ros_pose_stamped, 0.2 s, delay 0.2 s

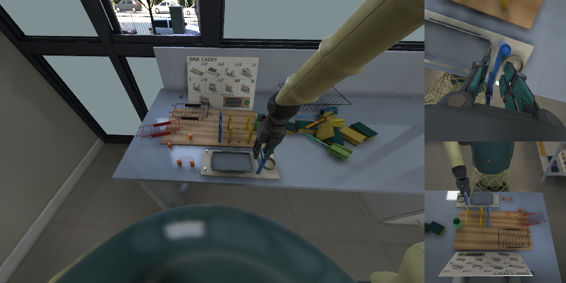R 500 -130 101, 0 1 -100, 11 -99 -2, 30. Camera 126 12 574, 64 11 -76, 16 -99 0
pose: {position: {x: 0.5000, y: -0.1296, z: 0.1012}, orientation: {x: -0.998, y: -0.056, z: 0.001, w: 0.007}}
gripper: {position: 0.0300}

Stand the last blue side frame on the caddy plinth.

pose: {position: {x: 0.5003, y: -0.1295, z: 0.1281}, orientation: {x: -0.998, y: -0.056, z: 0.001, w: 0.007}}
